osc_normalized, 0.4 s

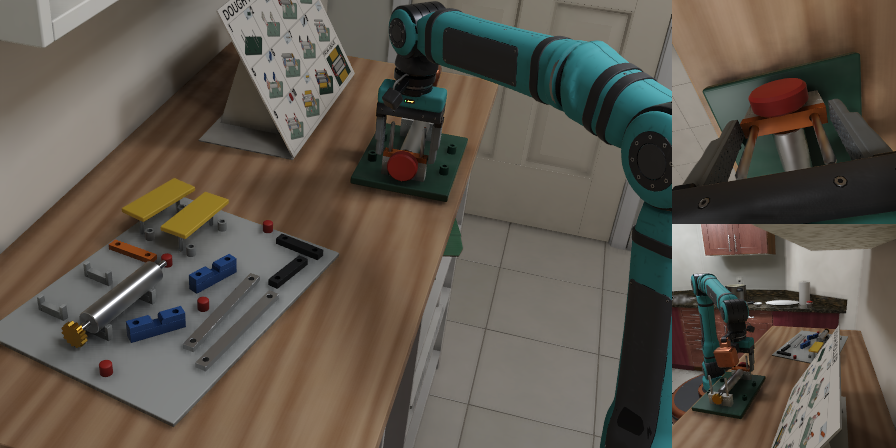R 612 -340 70, 0 1 -100, 97 23 0, 83. Camera 91 934 807, 38 -74 -55, -87 -49 6

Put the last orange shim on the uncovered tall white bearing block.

[0.010, 0.014, 0.340, -0.001, -0.006, 0.007, -0.51]
